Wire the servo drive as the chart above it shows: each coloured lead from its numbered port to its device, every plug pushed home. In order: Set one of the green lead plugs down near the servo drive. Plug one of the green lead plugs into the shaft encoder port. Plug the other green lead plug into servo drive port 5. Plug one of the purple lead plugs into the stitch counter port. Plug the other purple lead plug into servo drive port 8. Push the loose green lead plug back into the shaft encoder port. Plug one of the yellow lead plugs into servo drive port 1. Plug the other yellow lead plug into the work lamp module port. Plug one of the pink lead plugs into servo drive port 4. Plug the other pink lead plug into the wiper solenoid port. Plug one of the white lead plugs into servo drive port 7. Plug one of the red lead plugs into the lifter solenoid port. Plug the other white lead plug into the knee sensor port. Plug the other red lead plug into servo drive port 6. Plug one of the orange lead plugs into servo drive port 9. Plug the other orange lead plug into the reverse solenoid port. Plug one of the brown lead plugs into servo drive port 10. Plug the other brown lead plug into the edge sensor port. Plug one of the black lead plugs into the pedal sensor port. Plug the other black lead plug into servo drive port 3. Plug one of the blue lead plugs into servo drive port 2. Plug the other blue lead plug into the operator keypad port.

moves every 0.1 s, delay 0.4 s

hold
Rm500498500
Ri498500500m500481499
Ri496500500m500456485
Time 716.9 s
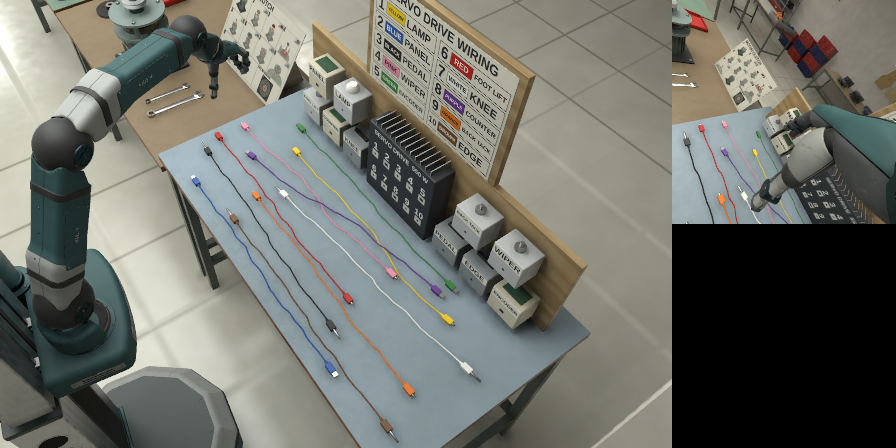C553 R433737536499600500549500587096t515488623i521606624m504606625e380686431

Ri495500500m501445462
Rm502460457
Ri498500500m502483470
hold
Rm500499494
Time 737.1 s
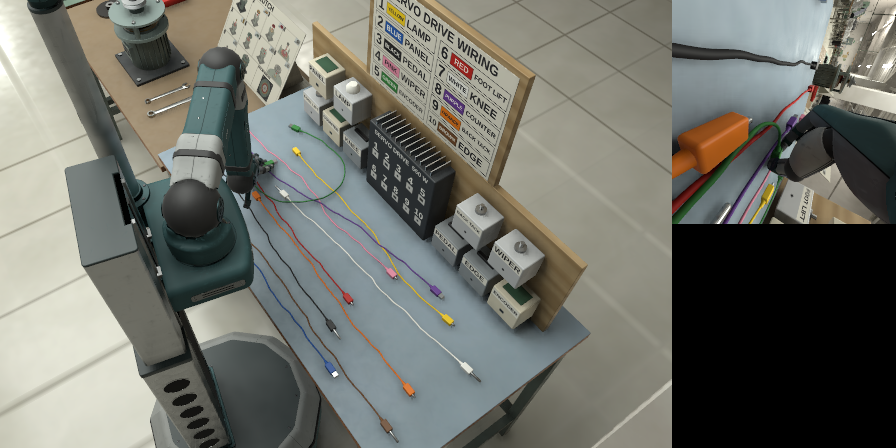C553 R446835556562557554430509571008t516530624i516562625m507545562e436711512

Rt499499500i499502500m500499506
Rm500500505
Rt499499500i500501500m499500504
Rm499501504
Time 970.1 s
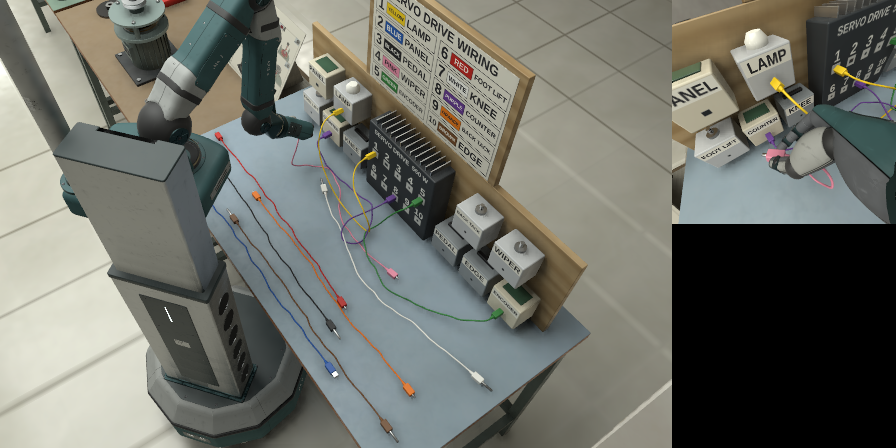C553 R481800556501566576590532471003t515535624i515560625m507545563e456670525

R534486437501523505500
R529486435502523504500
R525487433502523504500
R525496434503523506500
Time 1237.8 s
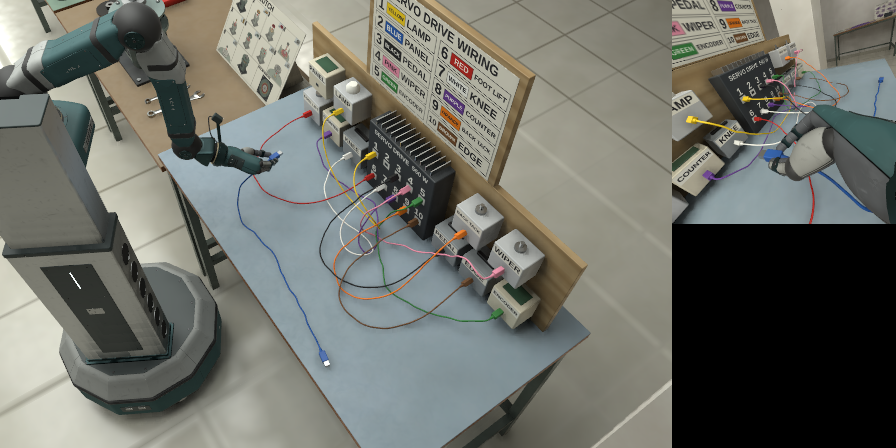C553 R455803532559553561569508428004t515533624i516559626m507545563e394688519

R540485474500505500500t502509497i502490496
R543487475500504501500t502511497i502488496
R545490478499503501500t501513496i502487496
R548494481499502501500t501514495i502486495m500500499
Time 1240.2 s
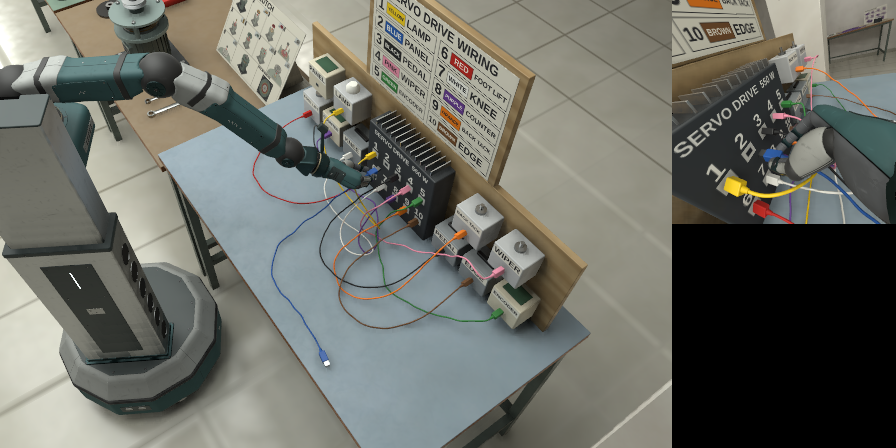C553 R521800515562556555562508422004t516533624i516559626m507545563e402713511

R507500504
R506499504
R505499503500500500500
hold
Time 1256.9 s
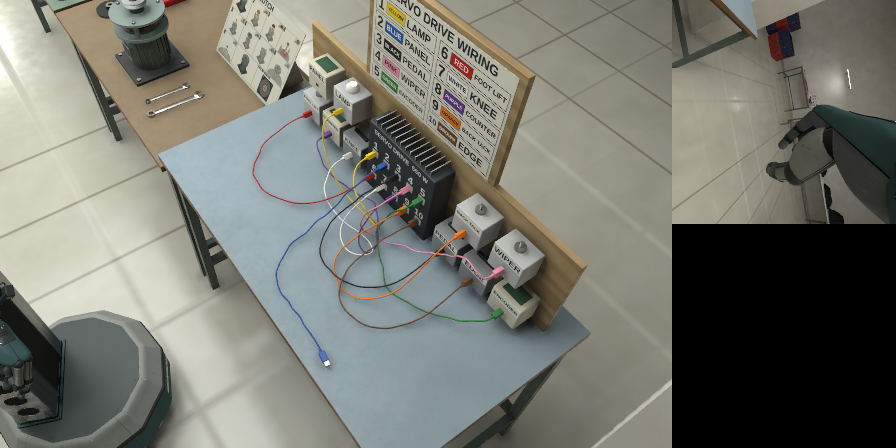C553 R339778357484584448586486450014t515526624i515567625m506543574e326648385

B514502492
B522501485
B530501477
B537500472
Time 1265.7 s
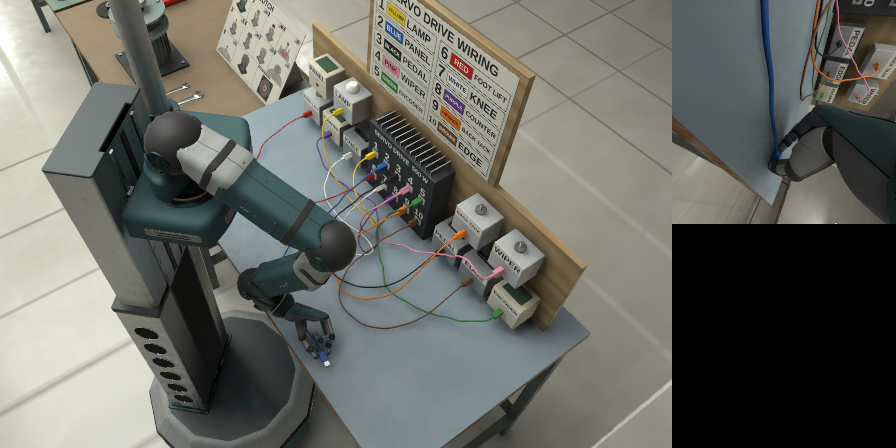C553 R489836403528557423593505537005t515531625i516560626m506543574e495729408

Rt501506498i501494498m500500497
Rm500500497
Rm500500497
R500498500m500500497
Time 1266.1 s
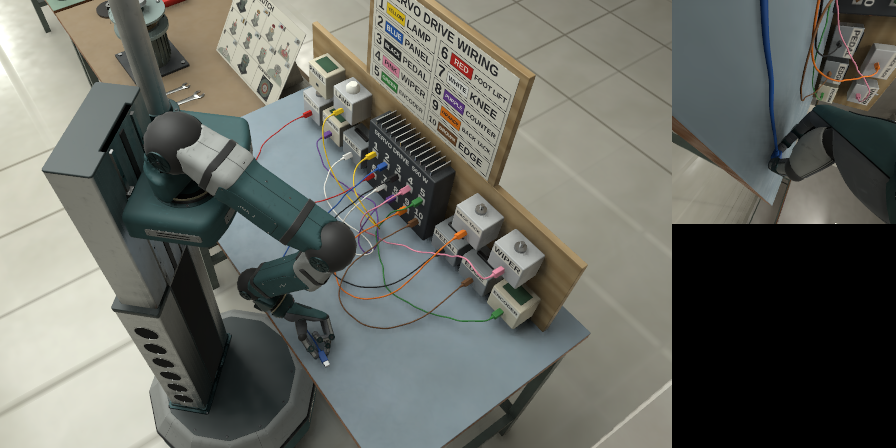C553 R489836403528557423593505537004t515532624i516558625m506544571e495729408

R501489500501500501500m500500497
R503479501501499502500m500500497
R506472504501497502500
R510468508501496503500m500501498
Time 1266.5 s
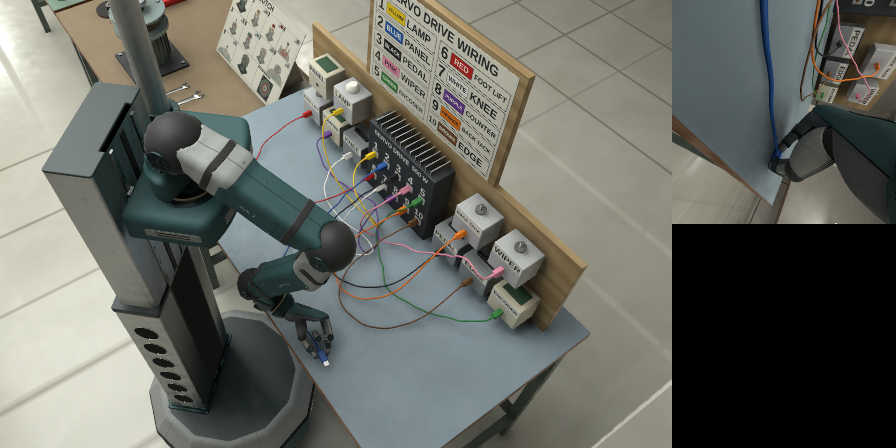C553 R489835403528557423593505537004t516532624i516559625m506544568e496729407

R518464514502492505500t500507498i501493498m500501498
R526462521503489508500t500509498i501491497
R532461526503487509500t500507498i501493498
R534461531503486509500t501508498i501491497m500500499
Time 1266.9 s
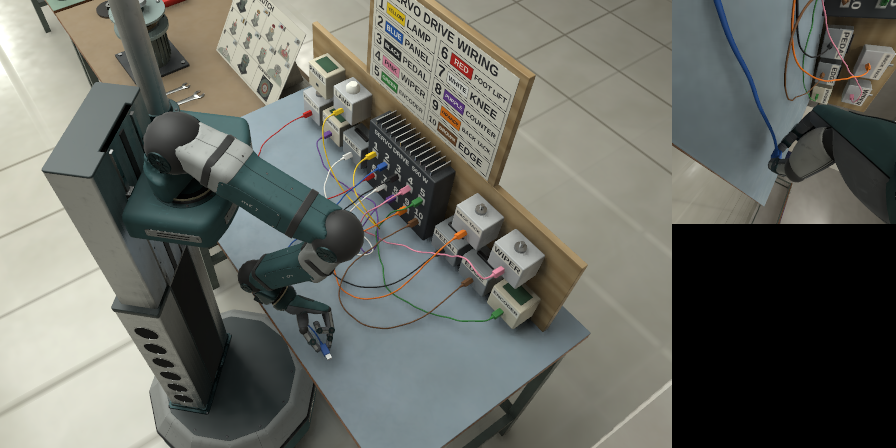C553 R492824405529559425591508541005t516532624i516559625m507544565e500716409

R531462536502485510500t502510497i502489496
R527463542502484510500t501511497i502488496
R520465549501483509500t501513496i502487495
R514468555501482509500t501515495i502486495
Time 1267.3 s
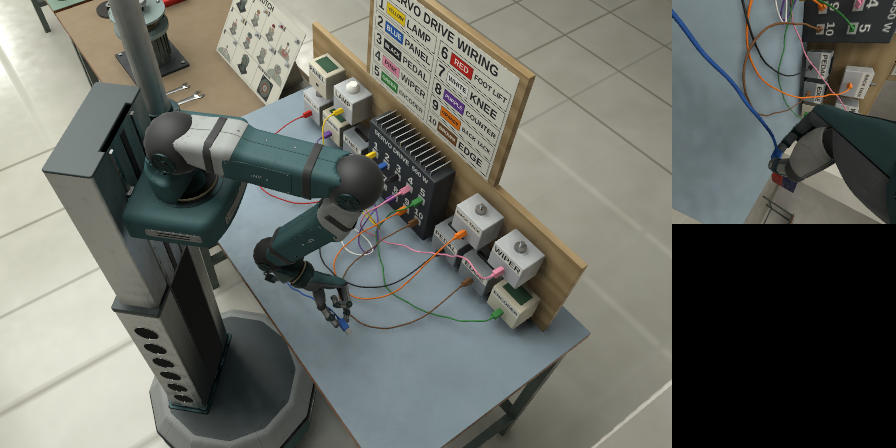C553 R507806418535567434578518560005t515532624i516559625m507545563e507687422

R509471559501482508500
R504473562500481507500
R500475564499480507500
R496478565499481507500
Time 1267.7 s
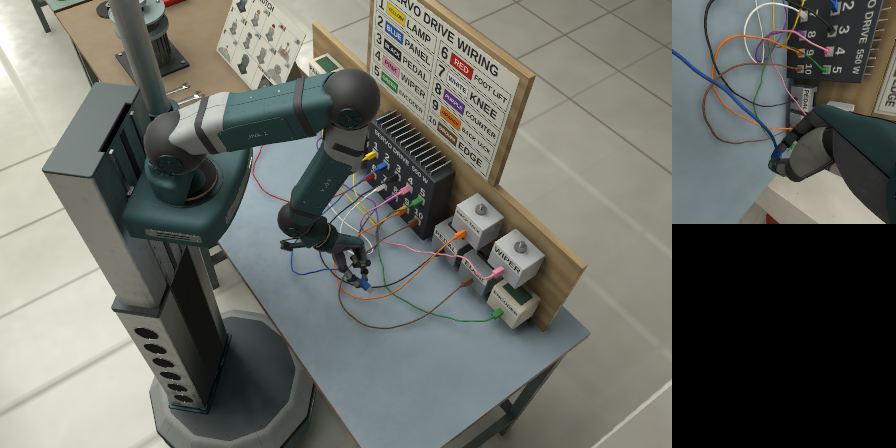C553 R515791440540573445557527577004t515533624i516558625m507545563e502659443

R492482565499481506500
R487485566499481505500
R482488566499480505500
R478491566498480504500
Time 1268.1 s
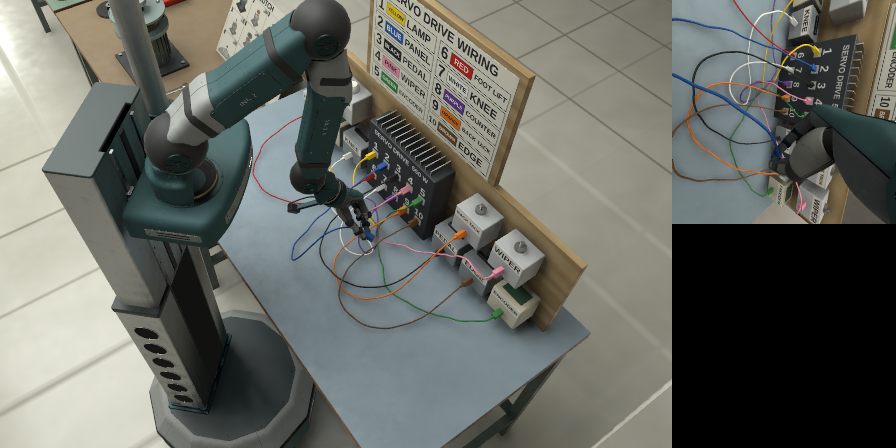C553 R515781466547576456530533590004t515533624i516559625m507545563e488642462

R475494565499481503500
R472496564500481502500
R469498563501482500500
R467499562503482498500
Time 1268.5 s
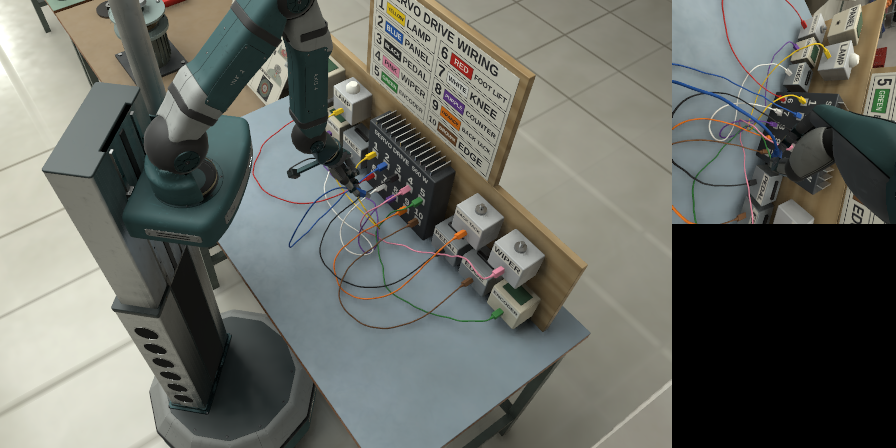C553 R508776490553578467504537593004t515533624i516559625m507545563e474635476

R463501560505482496500
R461502559508483495500
R461504557510484495500
R461507556512485494500
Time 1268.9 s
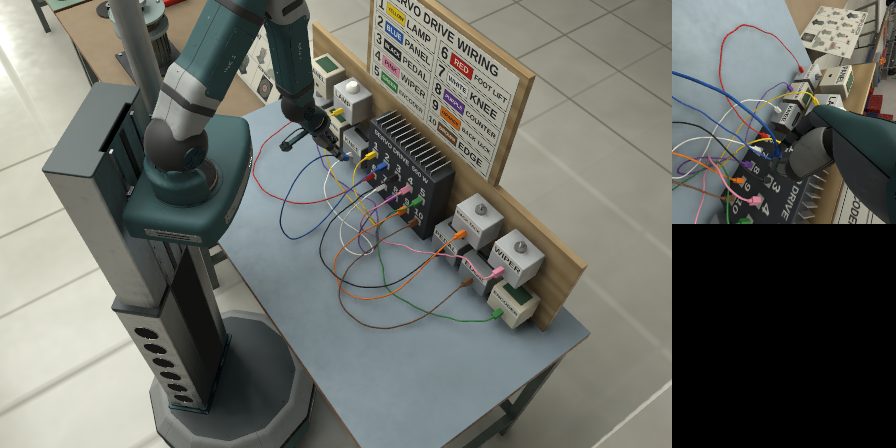C553 R497775516560578483479536591004t515533624i516559625m507545563e463635488

R463509553513487495500
R465511551514488495500
R468514550514489495500
R472516549515490495500
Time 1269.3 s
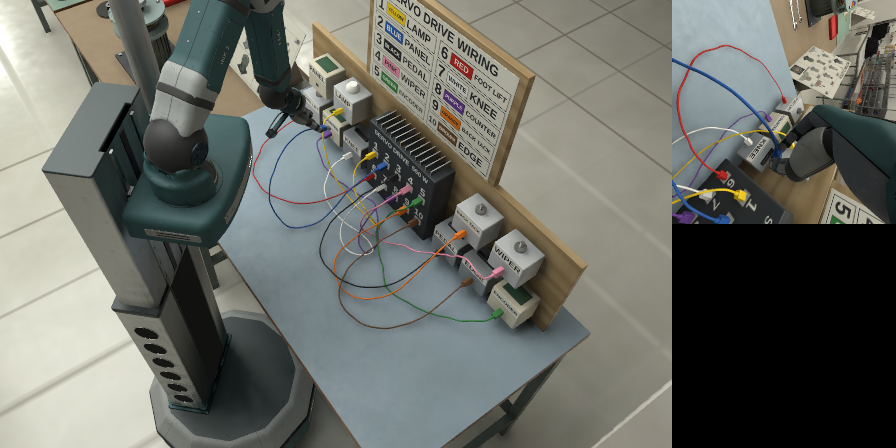C553 R480777544568572511458526587004t515533624i516559625m507545563e454640500

R480517547514493496500
R489518545512496497500
R500517541510498498500
R507516536508500498500
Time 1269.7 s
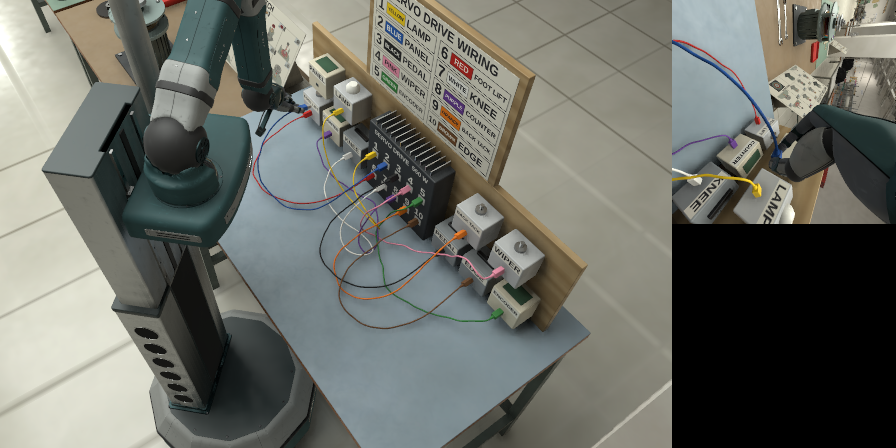C553 R469782565570563535447512584004t515533624i516559625m507545563e447653513

R509513528505500499500
R509510520503501499500
R505505510
R501502503501500500500t502511497i502487496
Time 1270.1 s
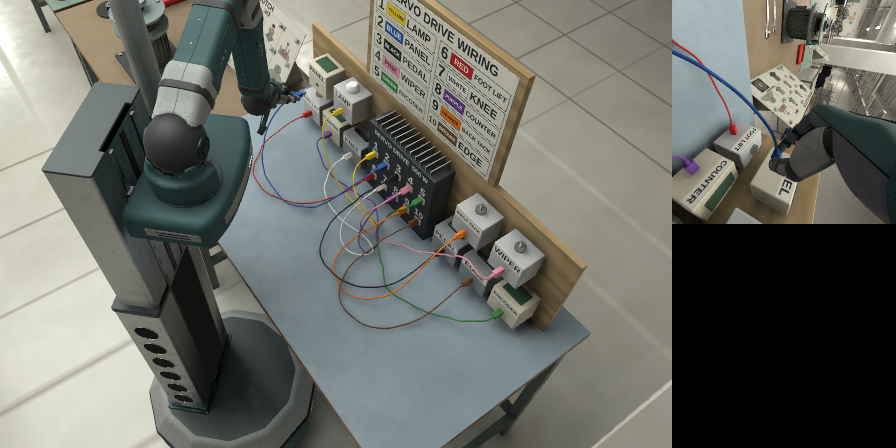C553 R470788581570556543445504584004t515533624i516559625m507545563e446666520

Rt502510497i502489496
Rt501505499i501494498
hold
hold
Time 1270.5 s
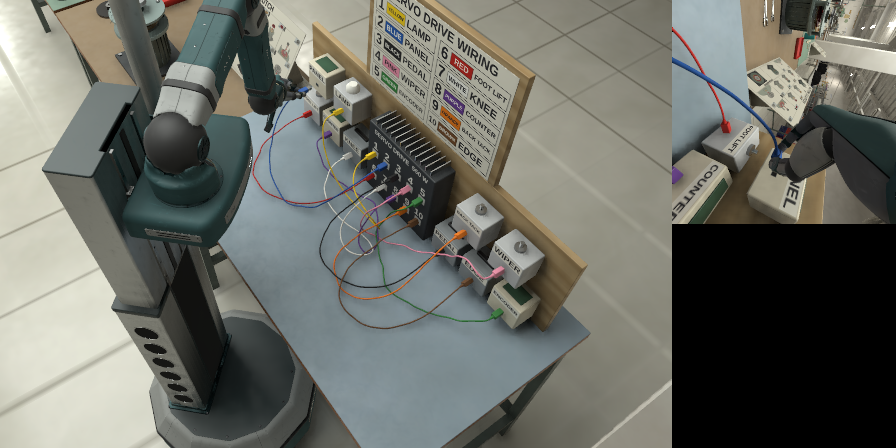C553 R472790586571555544446502584004t515533624i516559625m507545563e447671521

Rm500500501
hold
hold
R504499501498501501500
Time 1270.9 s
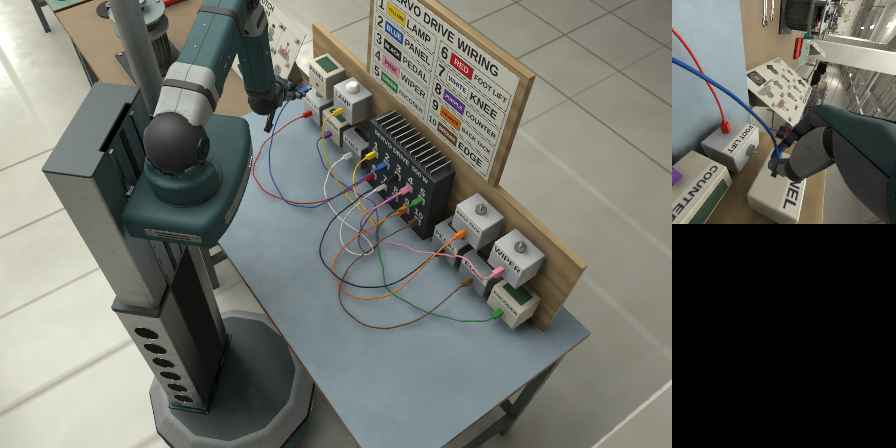C553 R472790586571555544446502584005t516532624i516559625m507545563e447671521

R507498503497501502500
R508498505497502502500
R508500505
R508500505499501500500
R507500504499501500500
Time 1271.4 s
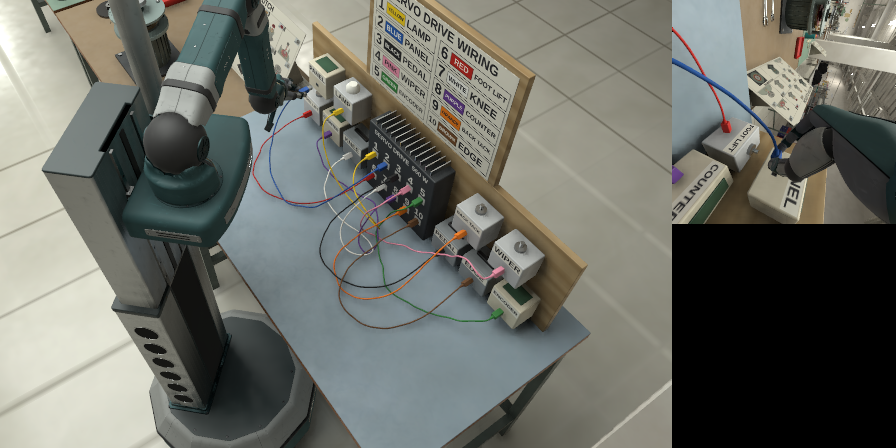C553 R473790587571556542447503585005t516532624i516559625m507545564e447670521

R505500504
R504500503
R503499502t500508498i501493498
Rt500510497i501491497m500500499
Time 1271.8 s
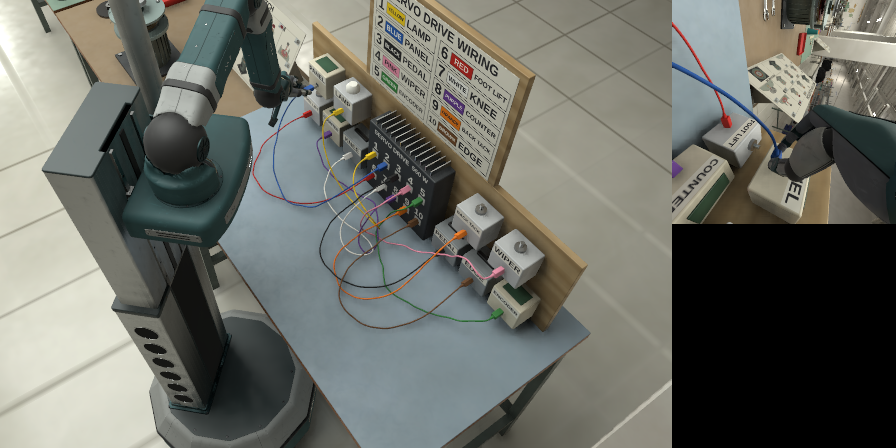C553 R477790589571558540448505586005t516532624i516559625m507545564e449670521

Rt500511497i502490497
Rt500512496i502488496
Rt500514495i502486495
hold
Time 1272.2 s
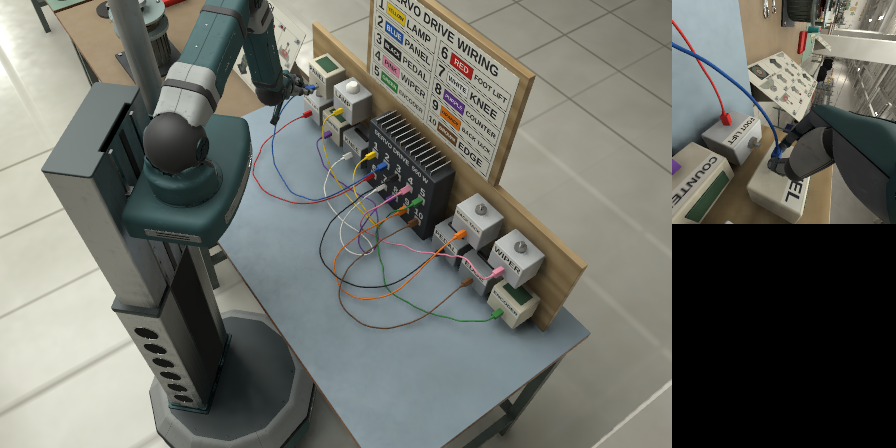C553 R477790590571558539449505586004t517532624i516559625m507545563e449670520

hold
hold
R499500499
R496500498
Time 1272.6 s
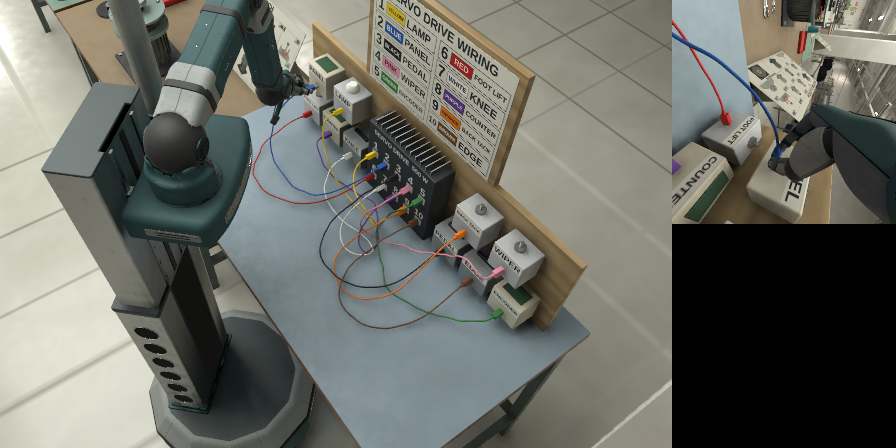C553 R477790590571558539449505586004t517533624i516559625m507545563e449670520

R495501497500499500500t500511497i502488496
R494500498t499507499i501492498
Rt500505499i501494499
Ri501494498
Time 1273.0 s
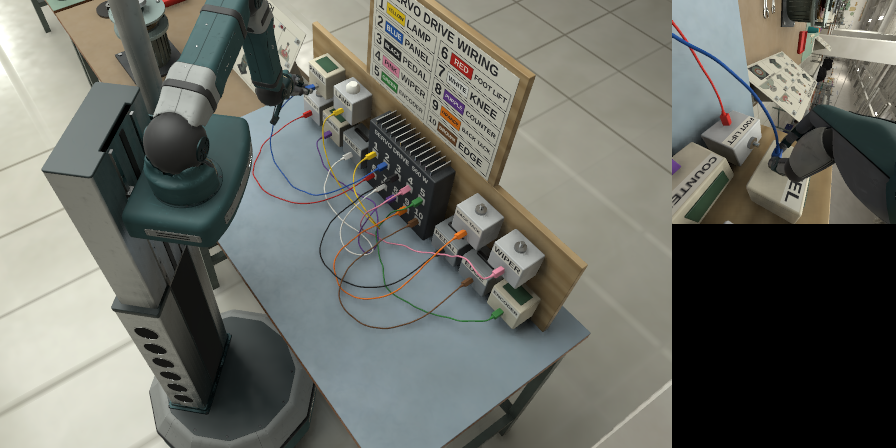C553 R477790589571558540448505585004t516533623i516559625m507545563e449670521

R500500499m500500501
hold
hold
hold
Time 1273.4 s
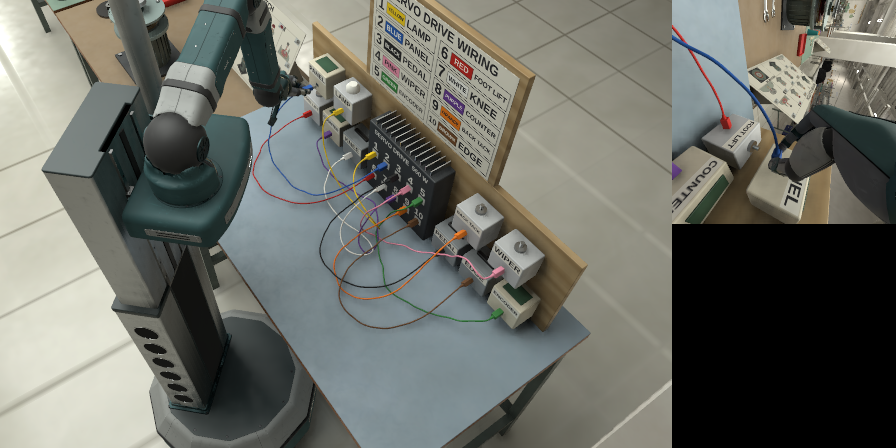C553 R475790589571558540448505585005t515532624i516559626m507545563e448670521

hold
Rt501510497i502490497
Rt501513496i502488496
R500500501i502487496
R500500502t501513496m500500499
hold
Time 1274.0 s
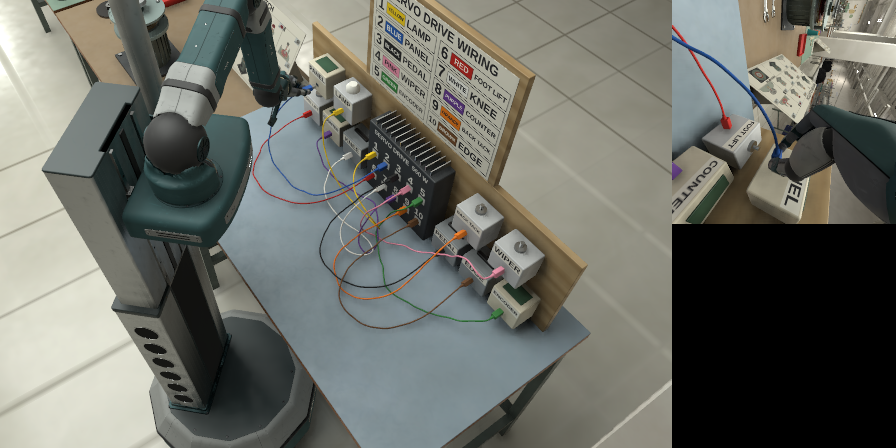C553 R475790589571558540448505585004t515532624i516559625m507545564e448670521

hold
hold
hold
hold
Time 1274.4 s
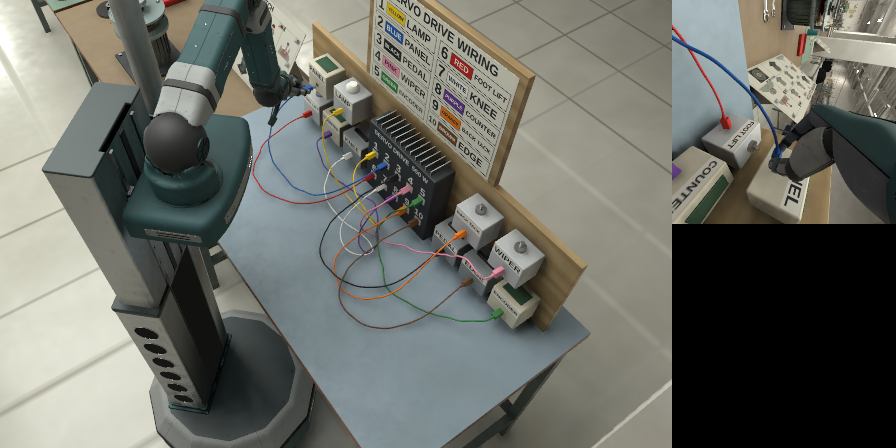C553 R475790589571558540448505585004t515533624i516559626m507545563e448670521

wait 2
R500500500502501501500
R501500501503501501500
R502500502
R502500502
R502500502
R503500502500501500500
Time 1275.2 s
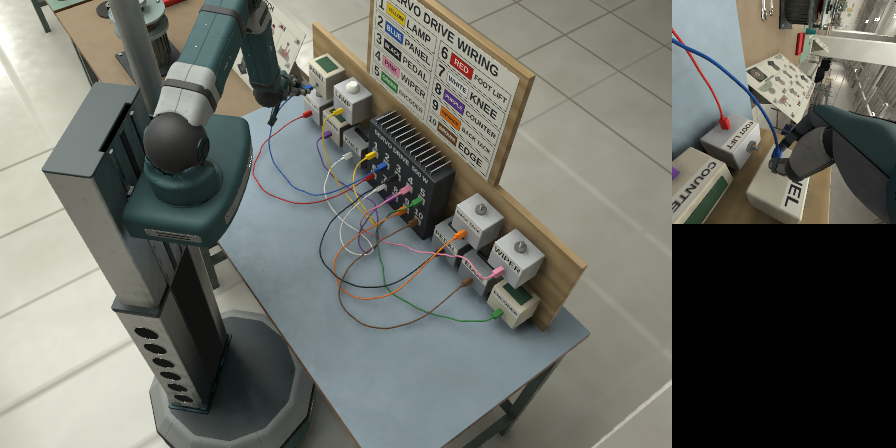C553 R476790589571558541448502586004t515533624i516559626m507545563e448671521

R503500501
R503500501
R502499501
Rt502514495i502486495
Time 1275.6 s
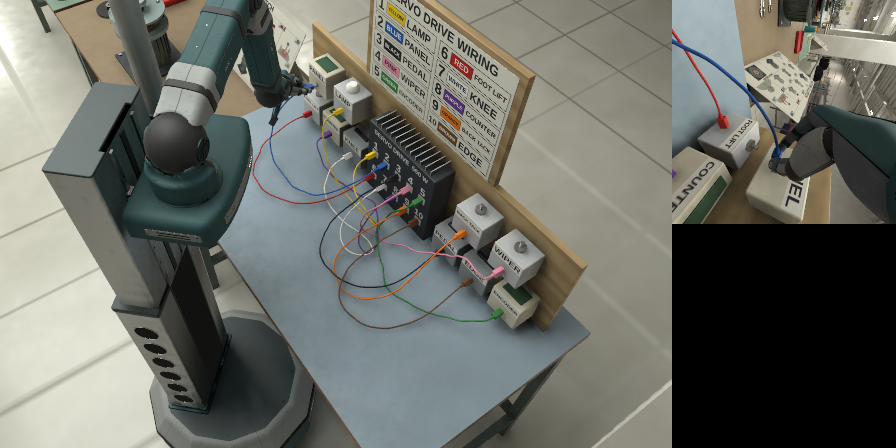C553 R477790590571558541449502586004t515533624i516559626m507545563e449671521

Rt502517494i502483493
Rt502520493i503480492
R501500501t502523491i504478490
Rt503526490i505475489
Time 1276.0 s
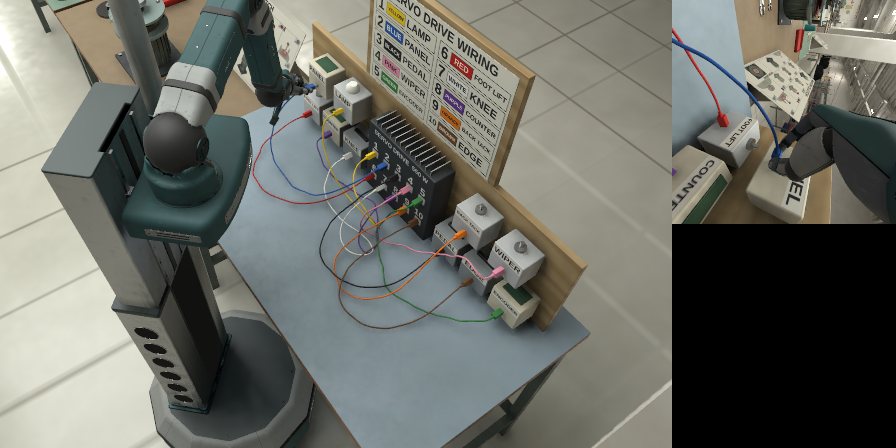C553 R477790591571558540449502586004t516533624i516558626m507545563e449671521

Rt503528488i505473487
Rt503528488
hold
hold
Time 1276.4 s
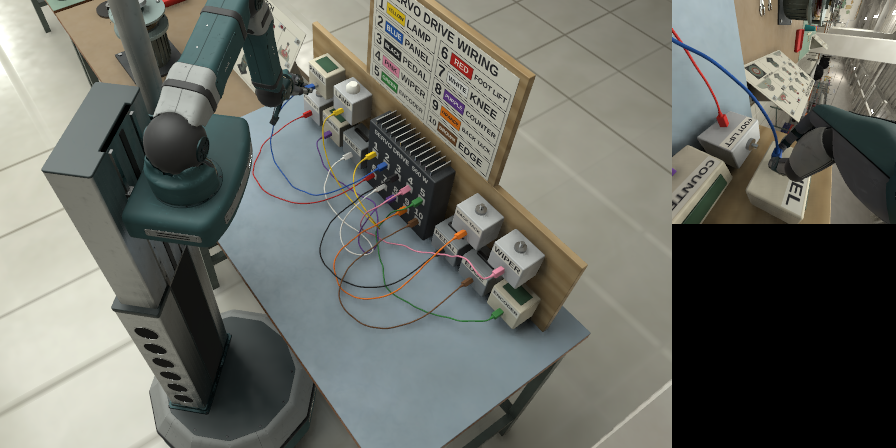C553 R477790591571558540449502586003t516533624i518558625m507545563e449672521

hold
Rt503529487i505472486
hold
hold
hold
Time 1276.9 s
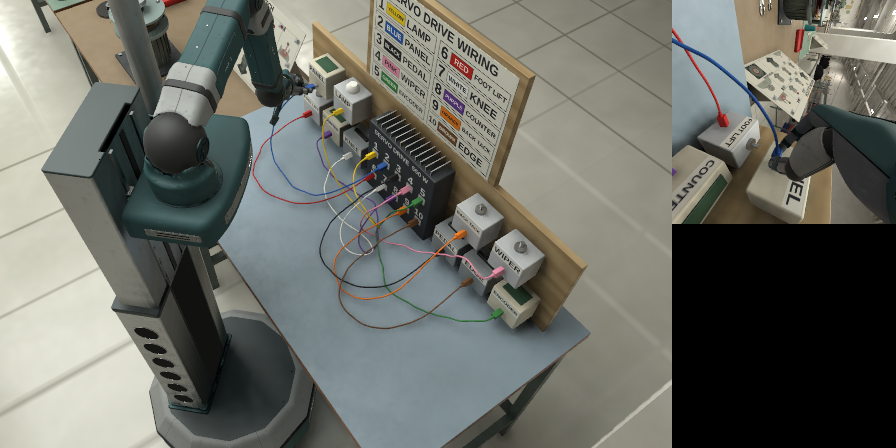C553 R477790591571558540449502586003t516534624i516558625m507545563e449672521

R503500502
R505500503500501500500
R507500503
R509500504501501500500
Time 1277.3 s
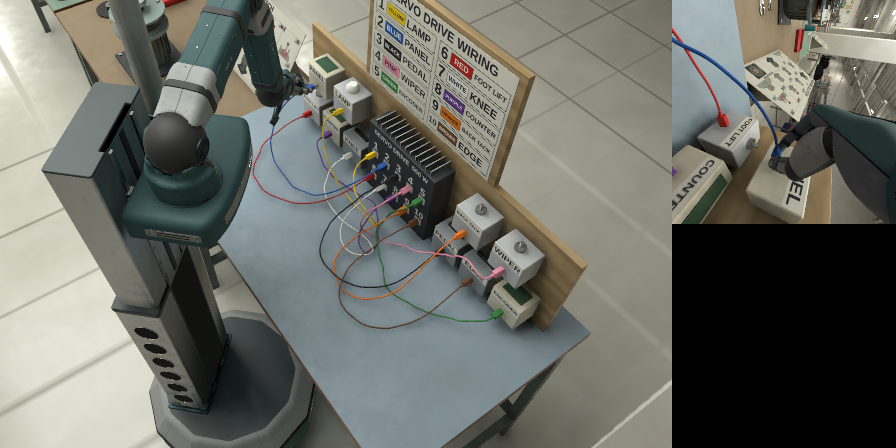C553 R477790591571558540449502586003t516534624i517558625m507545563e449672521

R510500505
R510500505500501500500
R510501504500501500500
R511501506
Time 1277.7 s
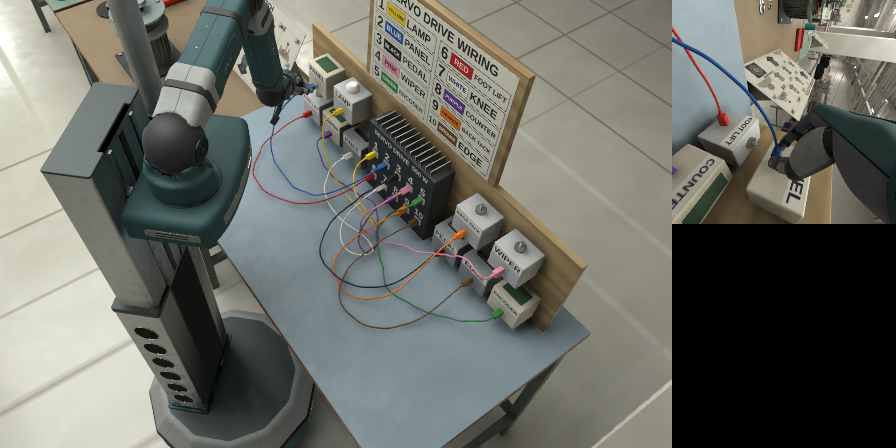C553 R479790591571558540450502587002t517534624i517558625m507545563e449672521

R512501507500501500500t501527488i504470485
R513501507
hold
R509501505501501500500
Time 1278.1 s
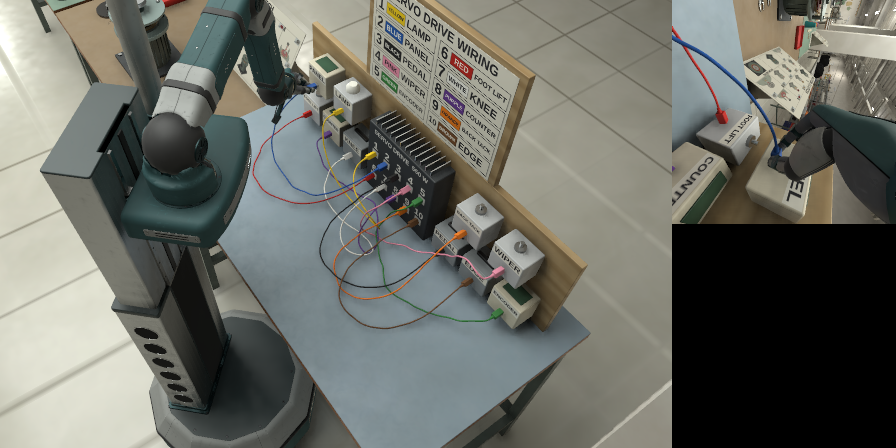C553 R479790592571558539451502587003t518534624i517558625m507545563e450672521

hold
hold
R504501502500500499500t500515495i502485494
R499501500500499499500t500501500i500499500
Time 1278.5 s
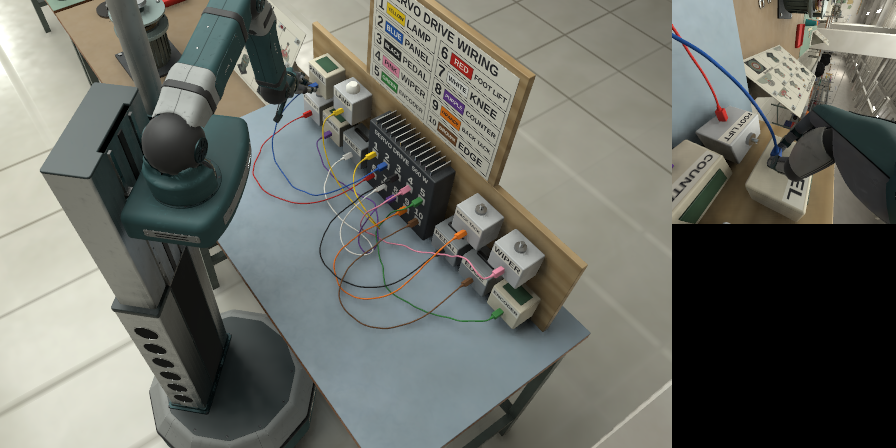C553 R480790592571558539451502587003t518533624i517557625m507545563e450672521

R499501499t500498500i500502500
R499500498t500497500i499504500
R492495495500499500500t500491500i499511500m500500502
R483490490500498500500t499478500i499526499m500499507
R478485485500497500500t498482500i499521500m500500506
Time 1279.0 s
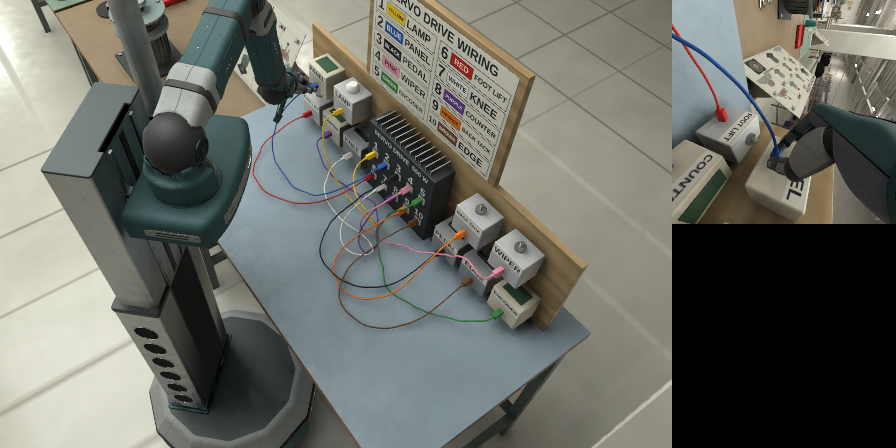C553 R480790592571558539450502587006t518531624i517559626m507545563e450672521

R475483482500496500500t498489500i499512500m500500506
R471479477500496500500m499500505
R467476472499495500500m499499505
R464473468499494500500
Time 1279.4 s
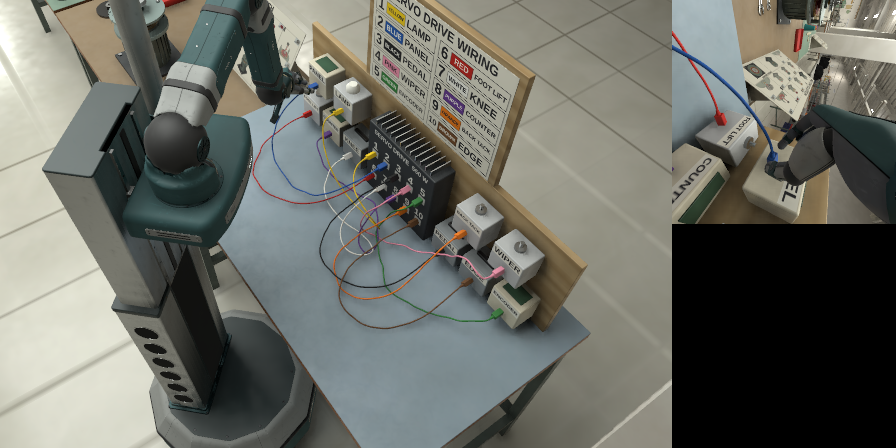C553 R475787589570558541448502586029t517517624i516577625m507544567e447667520

R462472466499494500500
R464473467498494501500
R466475470498494501500
R473480476499494500500
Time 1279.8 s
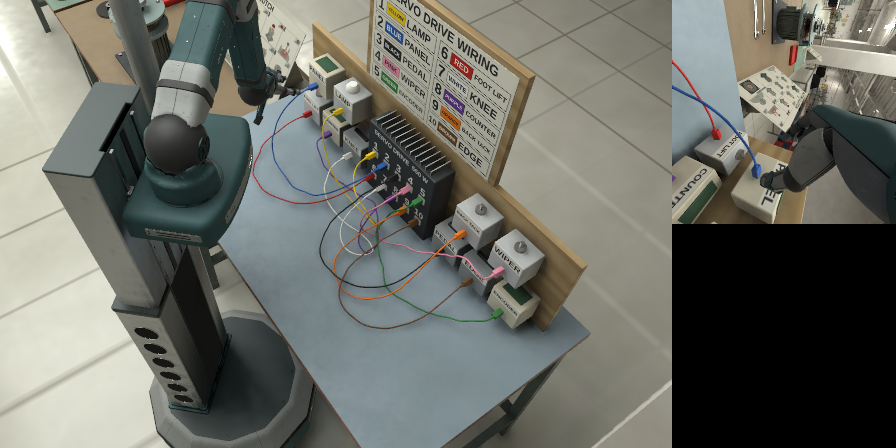C553 R461777579567558546442503582038t515510624i515583626m506544573e440654516

R482486483500496500500
R491493492
R497498498
hold
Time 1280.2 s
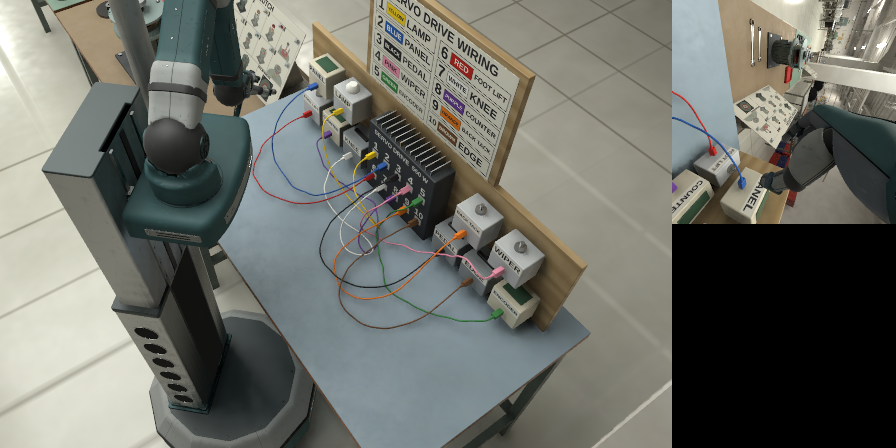C553 R445765564562559551434504575038t515510624i515583626m506543574e432642508

hold
hold
hold
hold
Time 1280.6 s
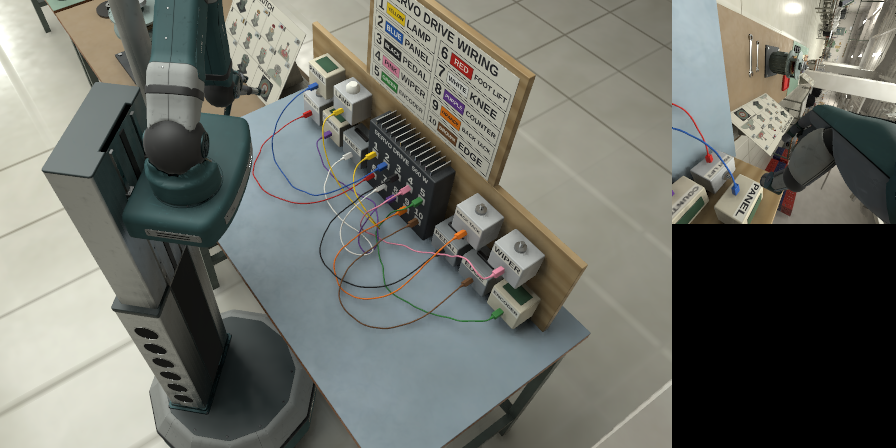C553 R443764562561560552433503574038t515510624i515583626m506543574e431640507

hold
hold
hold
R499500500
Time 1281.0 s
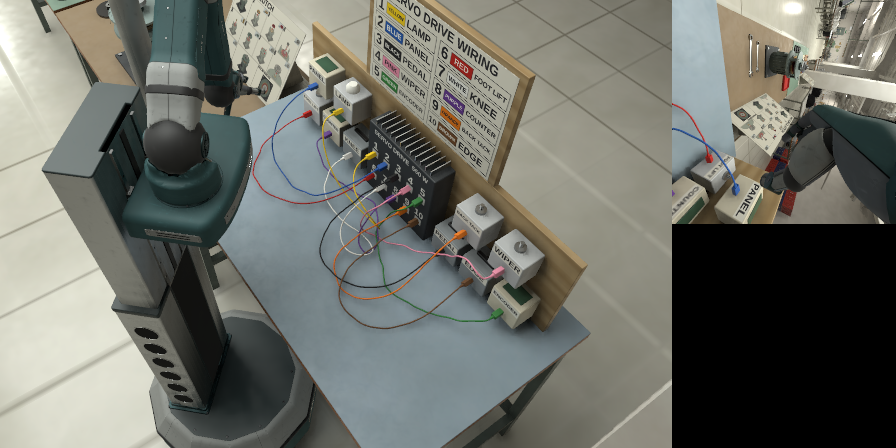C553 R443764562561560552433503574038t515510624i515583626m506543574e431640507

hold
hold
hold
hold
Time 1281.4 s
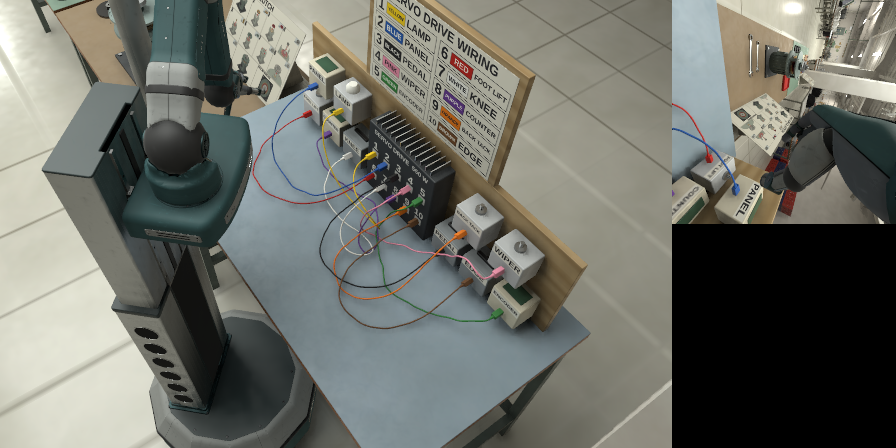C553 R443764562561560552433503574038t515510624i515583626m506543574e431640507

done
